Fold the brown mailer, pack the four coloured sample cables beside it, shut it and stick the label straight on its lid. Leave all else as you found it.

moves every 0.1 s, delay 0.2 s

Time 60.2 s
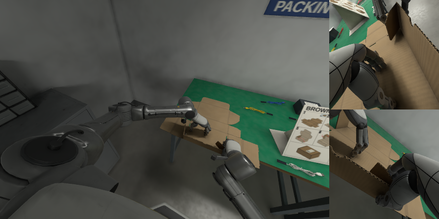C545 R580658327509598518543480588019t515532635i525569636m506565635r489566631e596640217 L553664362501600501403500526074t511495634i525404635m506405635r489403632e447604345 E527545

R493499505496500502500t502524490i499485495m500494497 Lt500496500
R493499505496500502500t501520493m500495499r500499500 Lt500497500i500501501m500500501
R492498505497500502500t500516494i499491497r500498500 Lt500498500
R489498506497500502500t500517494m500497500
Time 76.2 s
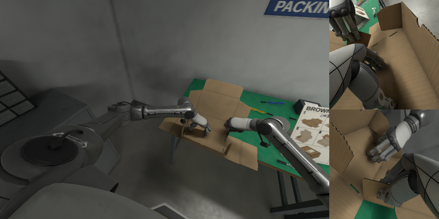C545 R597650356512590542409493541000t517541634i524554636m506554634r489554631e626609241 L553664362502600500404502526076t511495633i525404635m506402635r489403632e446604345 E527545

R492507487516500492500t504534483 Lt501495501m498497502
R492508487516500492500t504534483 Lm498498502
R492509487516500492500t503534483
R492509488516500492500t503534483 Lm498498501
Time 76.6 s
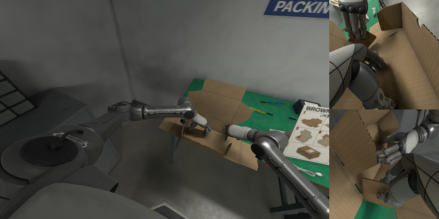C545 R594652352522575562408495539000t517541634i524554636m506554634r489553631e623618228 L553664362502600500404502526076t511495633i525404635m506402636r489403632e446604345 E527545

R494506492511500494500t503534483
Rt503534483
R498500498t503534483m500493497 Lm499499501
Rt503534483 Lt501494501
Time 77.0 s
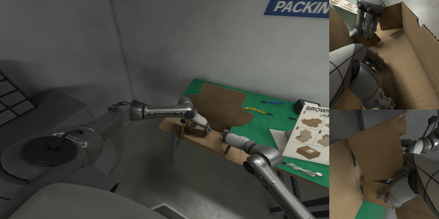C545 R592654349529558576407497538000t517541634i524554636m506554634r489553631e616627217 L553664362501600500404501526076t511495634i525404635m506402635r489403632e446604346 E527545

Rt503534483
Rt503534483 Lm498500502e504511493
Rt503534483 Le505521486
Rt503534483 Le507526482
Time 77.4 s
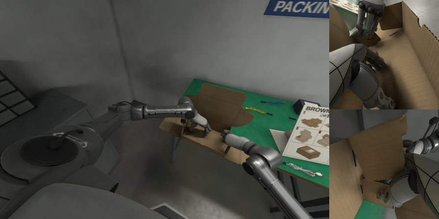C545 R592654349529557577407497538000t517541634i524554636m507554635r489553631e616628217 L553664362501600500403501526076t511495634i525404635m507402635r489403632e446604346 E527545

Rt503534483r500497499 Lt501494500m498500502e507522484
Rt503534483
Rt503534483 Lm498501501
Rt503534483r500496498
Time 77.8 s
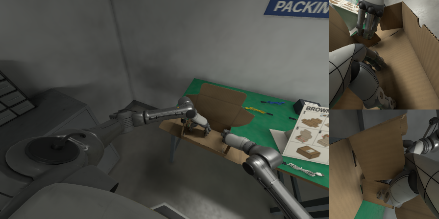C545 R592654349529557577407497538000t517541634i524554636m507554635r489554631e616628217 L553664362501600500404501526076t511495634i525404635m507402635r489403632e448612340 E527545

Rt503534483
Rt503534483 Lm498502501
R498500498500500500500t503534483 L497505501
R497501498502500499500t502534483 L497491500
R497501497502500499500t502534483 L496474498500500501500t501495500m498503502
Rt502534483 L495456493t500502500m500501500
Rt502534483 L490450491500501500500t499504500m502500499
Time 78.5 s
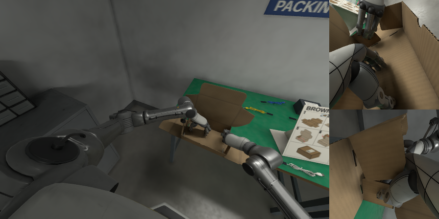C545 R592654348530556577407497538000t517541634i524554636m507554635r488553631e615628216 L552663362500600500403500526071t512491634i525404635m505403636r489403632e447612340 E527545

Rt502534483 L485451492t499505500
Rt502534483 L476461498499500499500
Rt502534483 L462478507499498498500
Rt502534483 L452492513498497496500
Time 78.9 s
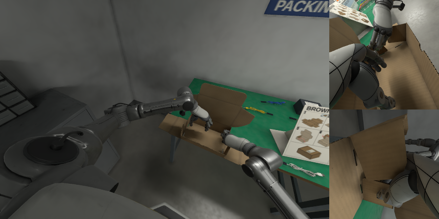C545 R592654348530555578407497538000t517541634i524554636m507554635r488553631e614628215 L549644359501600501404500527073t511493634i525404635m506404636r489403632e442605344 E527545

Rt502534483 L448498516498496495500
Rt502534483 L447501517498496493500
Rt502534483 L448503516498496490500
Rt502534483 L448504516497497488500
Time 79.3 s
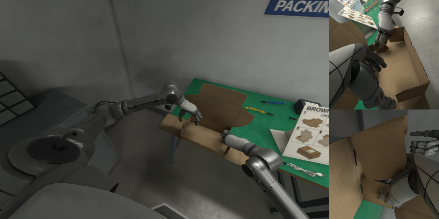C545 R592654348530555578407497538000t517541634i524554636m507554635r488553631e614628215 L531638363506600499403506523074t511494634i525404635m507404636r489403632e423602342 E527545

Rt502534483 L448505517497497487500
Rt502534483 L448508517497497486500e463505471
Rt502534483 L449514516497497485500
Rt502534483 L452521514497497484500
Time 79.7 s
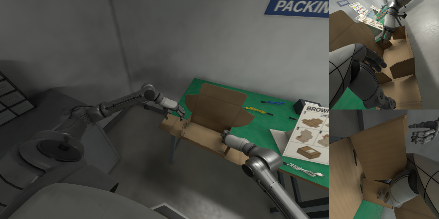C545 R592654348530555578407497538000t517541634i524554636m507554635r488553631e615628215 L510639371523597497404524518074t511494634i525404635m507404636r489403632e402602332 E527545

Rt501534483 L456530512497498483500
Rt501534483m499493496 L460537509497498482500
Rt501534483 L463541508497498482500
Rt501534483 L468543507498499485500
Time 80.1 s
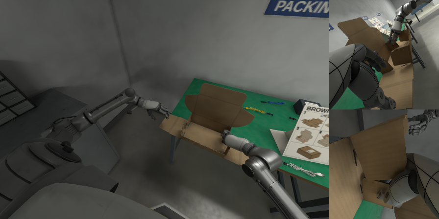C545 R592654348530555578407497538000t517541634i524554636m507554635r488553631e615628215 L490647377546588494412547512074t511494634i525404635m507404636r489403632e392608318 E527545

Rt501534483r501497499 L477547506499499490500
Rt501534483 L487549504499499494500
Rt501534483 L498547501
Rt501534483 L509538496
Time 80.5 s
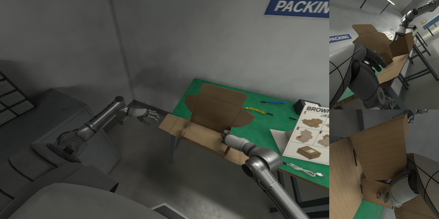C545 R592654348530555578407497538000t517541634i524554636m507554635r489553631e615628215 L477665381565576493425566509074t511494634i525404635m507404636r489403632e399620312 E527545

Rt501534483 L521521490e515507502
Rt501534483 L524506488
Rt501534483 L515500491
Rt501534483 Lm500499500
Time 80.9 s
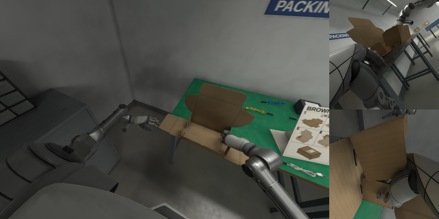C545 R592654348530555578408497538000t517541634i524554636m507554635r489553631e615629215 L480681380567574493427568508074t511494634i525404635m507404635r489403632e408625313 E527545

Rt501534483
Rt501534483
Rt501534483
Rt501534483 Lm500499500
Rt501534483 L501498499
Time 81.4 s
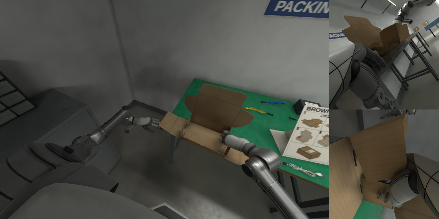C545 R592655348530555578407497538000t517541634i524554636m507554635r489553631e615629215 L483681378567574493426567508075t511495634i525404635m506404636r489403632e408626312 E527545

Rt501534483
Rt501534483 L501498498
Rt501534483 Lm500499499
Rt501534483
Rt501534483 L500498499
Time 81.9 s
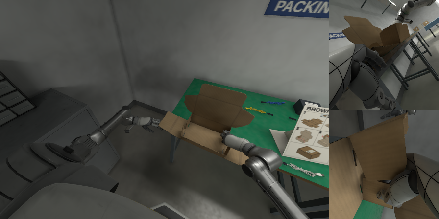C545 R592655348530555578407497538000t517541634i524554636m507554635r489553631e614629215 L484681378567574493426567508075t511495634i525404635m506403636r489403632e408626312 E527545

Rt501534484 L503482497500499501500
Rt501534484 L508462494500497503500
Rt501534483 L512451490501494504500
Rt501534483 L515450487501492504500m500500501e467485487
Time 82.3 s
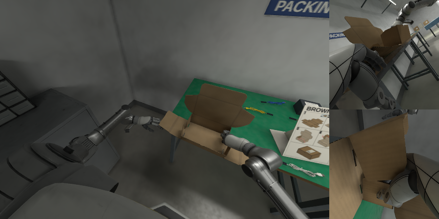C545 R592655348530555578407497538000t517541634i524555636m507554635r489553631e614629214 L484676377566575494425566507075t511495634i525404635m506403635r489403632e406626310 E527545

Rt501534483i495478489 L520454484500490504500
Rt501534484 L525459480500488505500
Rt501534484 L528467479500488504500
Rt500534484 L528474480500488504500e483479506
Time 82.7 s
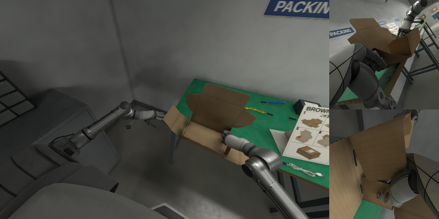C545 R592655348530555578408497538000t517541634i525555636m507554634r489552631e615629215 L492657372560580502420560497075t511495634i525404635m506403636r489403632e392619305 E527545

Rt501534484 L528479480500489504500e492488506
Rt501534484 L529481479500490503500e508513493
Rt501534484 L531483478500489503500e527542478
R500502499t501534483 L532486478499487504500i500498500
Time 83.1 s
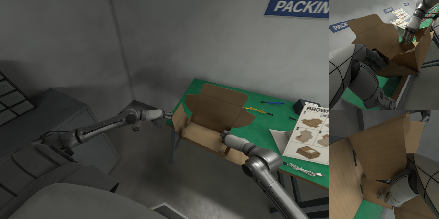C545 R592654348530555578408497538000t517541634i525555636m507554634r489553631e615629215 L503646364553584510417554483074t511495634i525405636m506403636r489403632e384611306 E527545

R500503499t501534483 L533489478497483504500
R500503499t501534484 L530492480495480501500i500497500
R500504499500500500500t501534484 L519495485493480495500
R500505499t501534484 L510500490492482489500
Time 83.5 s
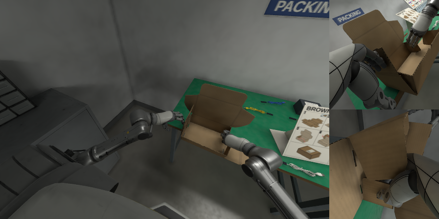C545 R592654348530555578407497538000t517541634i525554636m507554634r489553631e615629215 L516640355546587517421549464075t511495634i525405636m506403636r489403632e400631295 E527545

Rt501534484 L509506492492484484500
Rt501534484 L512512493492486482500
Rt501534484 L515514495491485483500
Rt501534484 L516513497493487488500e535507463
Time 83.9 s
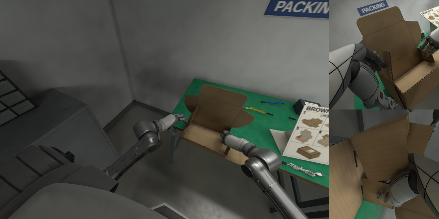C545 R592655348530555578408497538000t517541634i525554636m507554634r489553631e614629215 L522639351557580520443556440075t511495634i524404636m506403636r489403632e419645273 E527545

Rt501534484 L519510501503497498500e506500501
Rt501534484 L521508504511507507500i502499500e489497530
Rt501534484 L519508507512512513500e486495545
Rt501534484 L516507506509512517500e488493550
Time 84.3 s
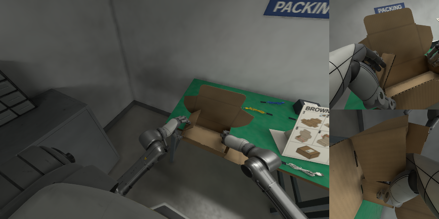C545 R592655348530554578407497538000t517541634i525554636m507554634r489554631e614629216 L528643352564573525456561434077t511495634i524402635m506403636r489403632e429649261 E527545

Rt501534484 L514507503505510519500i501501500
Rt501534484 L513509502502508520500t500498500
Rt501534484 L510514501500507519500i500502500
Rt501534484 L507516501498506515500
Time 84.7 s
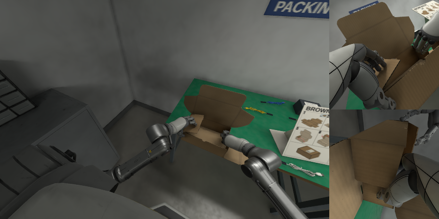C545 R592655348530555578408497538000t517541634i525554636m507554634r489553631e614629215 L535646353549584525433554449077t511496634i526402635m506403636r489403632e425646279 E527545

Rt501534484 L503512501t501496500m500501500
Rt501534483 L501506501499501503500i499501500
Rt501534484m499494497 L500504501t501495500m501503500
Rt501534484
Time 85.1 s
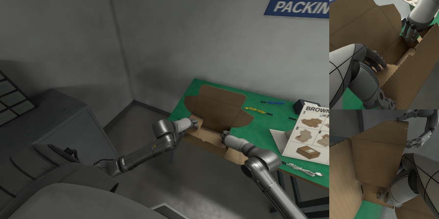C545 R592655348530554578408497538000t517541634i525554636m507554634r489553631e614629215 L536650353535591521422541453078t511497634i526403635m506401635r489403632e427644291 E527545

Rt501534484 Lt500498500i500497500m501500500r500497500
Rt501534483 L500501500499500502500t500502501i500493500m500496500r500492500
Rt501534484 L500500500498500503500t499507501i500490500m500492500r500489500
Rt501534484 L500501500497501504500t498510500i500490500m500487500r500489500
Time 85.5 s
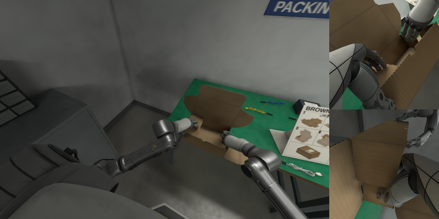C545 R592655348530555578408497538000t517541634i525554636m507554634r489553631e614629215 L536651353534592521421540453079t511496633i525402635m507401635r489402632e427643292 E527545

Rt501534484 L498501499497503504500t498512499i500492500m500486500r500491499
Rt501534484i494478489 L497500499497505504500t499507499i500495500m500489500
Rt501534484 L496500501497507505500r500498500
Rt501534483 L495499503497511506500m499498500
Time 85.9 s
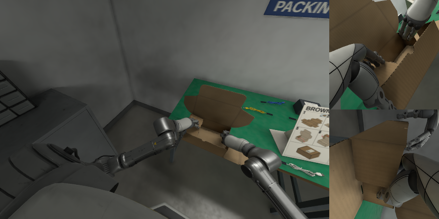C545 R592655348530555578408497538000t517541634i525554636m507554634r489553631e614629215 L535651353530594517418534454104t509509633i525389635m507385635r489388631e427642295 E527545

Rt501534484 L494499504497514506500m499501500
Rt501534484 L494498506497516507500i500499500m500503500
Rt501534484 L494499507497518507500m500504500
Rt501534484 L494499508498519506500m500504500
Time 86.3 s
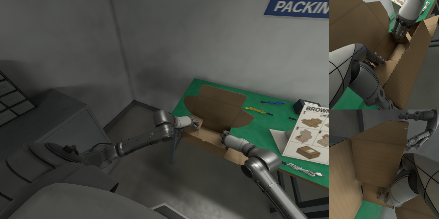C545 R592655348530555578408497538000t517541634i525554636m507554634r489553631e614629215 L533651354524597509409526468104t509510633i525388635m506382635r488386631e422635307 E527545

Rt501534484 L495500508498519505500m500505501
Rt501534484 L496500509498519505500m500505501
Rt501534484 L498500510499519505500m501505501
Rt501534484 L500500510500519505500m501505501r500501500
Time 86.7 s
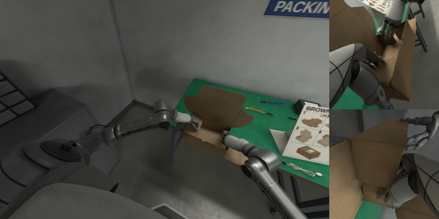C545 R592655348530555578408497538000t517541634i525554636m507554634r489553631e614629215 L531651357517599502402517493104t509510633i525387635m506384635r489386631e418622324 E527545

Rt501534484 L501501510500518505500m501505501e515480524
Rt501534484 L502502509500518504500e518484520
Rt501534484 L502503509500519503500m500504501r500499500
Rt501534484 L503503509500518503500
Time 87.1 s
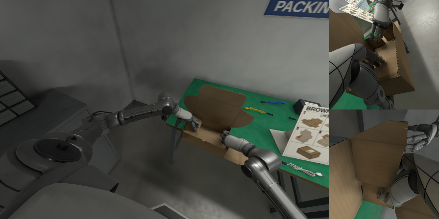C545 R592655348530555578408497538000t517541634i525554636m507554634r489553631e614629215 L531651361510599499403511521104t509510633i525387635m507387635r489387631e421611335 E527545

Rt501534484m499494498 L503503507500514503500
Rt501534484 L502502504500508502500
Rt501534484 L500501501
Rt501534484m499494497 Lm500500499
